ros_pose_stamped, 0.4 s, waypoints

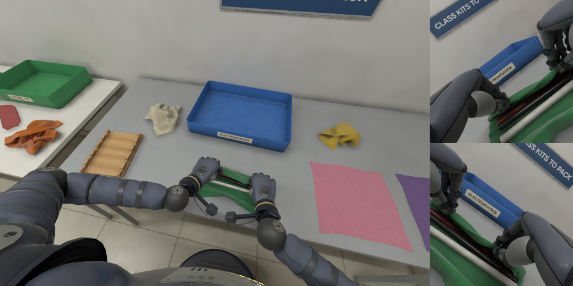R 422 -74 48, 51 9 -85, 86 2 51, 0, tips 16 39 124, 22 49 125, 5 46 125, -12 47 122, -28 49 109. L 445 56 49, 45 -26 -86, -80 30 -51, 0, tips 17 -45 125, 22 -53 126, 4 -50 127, -12 -47 122, -28 -49 109. Base. Head 10 52. Camera 124 13 642, 60 11 -79, 17 -98 0
right_pose: {position: {x: 0.4221, y: -0.0737, z: 0.0480}, orientation: {x: 0.663, y: 0.698, z: 0.218, w: 0.158}}
right_gripper: {position: 0.0000}
right_thumb: {thumb_x: 0.0157, thumb_y: 0.0389, thumb_z: 0.1239}
right_index: {index_x: 0.0215, index_y: 0.0493, index_z: 0.1254}
right_middle: {middle_x: 0.0046, middle_y: 0.0457, middle_z: 0.1250}
right_ring: {ring_x: -0.0125, ring_y: 0.0474, ring_z: 0.1218}
right_little: {little_x: -0.0279, little_y: 0.0490, little_z: 0.1087}
left_pose: {position: {x: 0.4449, y: 0.0560, z: 0.0487}, orientation: {x: -0.539, y: 0.798, z: -0.241, w: 0.119}}
left_gripper: {position: 0.0000}
left_thumb: {thumb_x: 0.0167, thumb_y: -0.0447, thumb_z: 0.1252}
left_index: {index_x: 0.0219, index_y: -0.0525, index_z: 0.1263}
left_middle: {middle_x: 0.0043, middle_y: -0.0502, middle_z: 0.1269}
left_ring: {ring_x: -0.0121, ring_y: -0.0472, ring_z: 0.1217}
left_little: {little_x: -0.0280, little_y: -0.0488, little_z: 0.1093}
base: {forward: 0.0000, left: 0.0000, turn_left: 0.000}
head: {pan: 0.175, tilt: 0.909}

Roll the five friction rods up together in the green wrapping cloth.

right_pose: {position: {x: 0.4036, y: -0.0710, z: 0.0389}, orientation: {x: 0.650, y: 0.688, z: 0.257, w: 0.197}}
right_thumb: {thumb_x: 0.0166, thumb_y: 0.0494, thumb_z: 0.1204}
right_index: {index_x: 0.0200, index_y: 0.0394, index_z: 0.1213}
right_middle: {middle_x: 0.0048, middle_y: 0.0426, middle_z: 0.1235}
right_little: {little_x: -0.0277, little_y: 0.0498, little_z: 0.1087}
left_pose: {position: {x: 0.4275, y: 0.0598, z: 0.0392}, orientation: {x: -0.528, y: 0.786, z: -0.285, w: 0.150}}
left_thumb: {thumb_x: 0.0185, thumb_y: -0.0763, thumb_z: 0.1104}
left_index: {index_x: 0.0191, index_y: -0.0320, index_z: 0.1170}
left_middle: {middle_x: 0.0052, middle_y: -0.0385, middle_z: 0.1212}
left_ring: {ring_x: -0.0121, ring_y: -0.0471, ring_z: 0.1217}
left_little: {little_x: -0.0280, little_y: -0.0487, little_z: 0.1093}
base: {forward: 0.0001, left: 0.0000, turn_left: 0.000}
head: {pan: 0.177, tilt: 0.909}
